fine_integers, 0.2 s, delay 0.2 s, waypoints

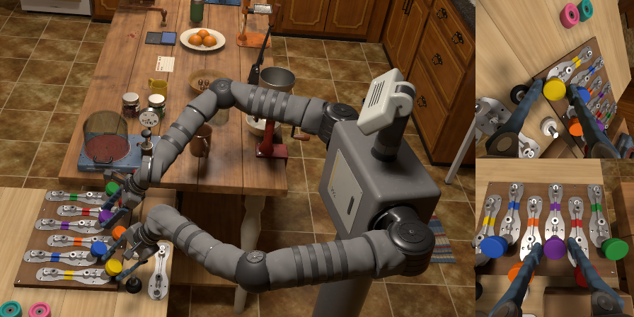R 739 -281 17, 56 -12 -82, -5 -99 11, 56. L 726 -78 15, 56 -12 -82, 51 -73 46, 55. Camera 712 994 1346, -22 -73 -65, -97 21 9
73872,-28087,1744,28887,-261,8929,5595,72567,-7779,1549,25537,9507,7280,5486

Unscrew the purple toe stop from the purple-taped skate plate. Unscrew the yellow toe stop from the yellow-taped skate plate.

73850,-28151,1596,27146,-17201,9589,5595,72557,-7759,1494,29294,-5969,9421,5485
